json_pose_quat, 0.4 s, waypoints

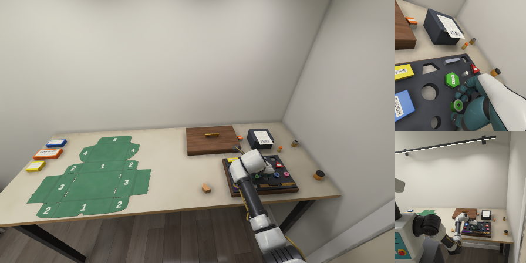R 452 -414 51, 0 0 -100, 35 -94 0, 27, tips 15 25 124, 24 68 125, 6 68 125, -10 42 60, -22 40 55. Base. Camera 75 -25 706, 75 -19 -63, -25 -97 0
{"arm": {"position": [0.452, -0.414, 0.051], "rotation": [0.003, -0.984, -0.180, 0.000], "gripper": 0.027, "thumb": [0.015, 0.025, 0.124], "index": [0.024, 0.068, 0.125], "middle": [0.006, 0.068, 0.125], "ring": [-0.010, 0.042, 0.060], "little": [-0.022, 0.040, 0.055]}, "base": [0.000, 0.000, 0.000]}

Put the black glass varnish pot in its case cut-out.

{"arm": {"position": [0.453, -0.414, 0.054], "gripper": 0.028, "ring": [-0.010, 0.040, 0.066], "little": [-0.021, 0.040, 0.058]}}
